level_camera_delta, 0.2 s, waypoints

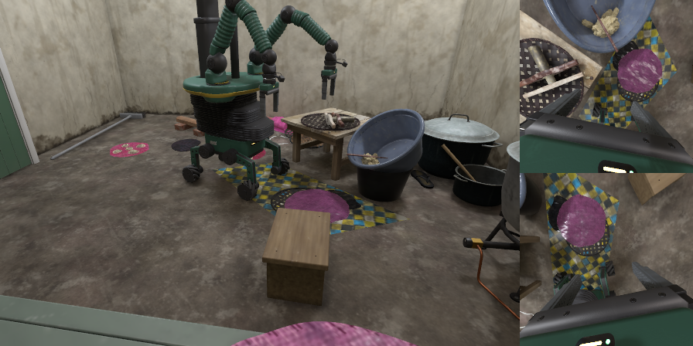R 41 414 1584, 0 100 0, -54 0 -84, 110. L 385 390 1845, 0 100 0, -54 0 -84, 110. Base. Camera 972, -1 43 90, 100 2 0

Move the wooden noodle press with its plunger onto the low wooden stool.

R500500500500500500500 L510507514500496500488 B500500500
